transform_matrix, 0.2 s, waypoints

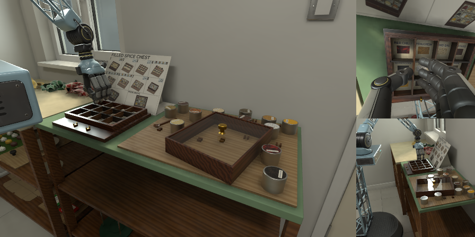R 540 430 91, 4 -15 -99, 22 -96 16, 11, tips 0 -18 175, 30 16 177, 0 16 178, -30 17 178. Base. Camera 94 -457 381, 69 60 -40, 66 -76 0
matrix: 0.973 0.225 0.043 0.540 0.229 -0.962 -0.151 0.430 0.008 0.156 -0.988 0.091; gripper: 0.011; thumb: 0.000 -0.018 0.175; index: 0.030 0.016 0.177; middle: 0.000 0.016 0.178; ring: -0.030 0.017 0.178
base: 0.000 0.000 0.000

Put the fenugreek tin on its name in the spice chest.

matrix: 0.974 0.223 0.048 0.540 0.228 -0.963 -0.146 0.430 0.014 0.153 -0.988 0.095; gripper: 0.012; thumb: 0.000 -0.018 0.176; index: 0.030 0.016 0.178; middle: 0.000 0.017 0.178
base: 0.000 0.000 0.001
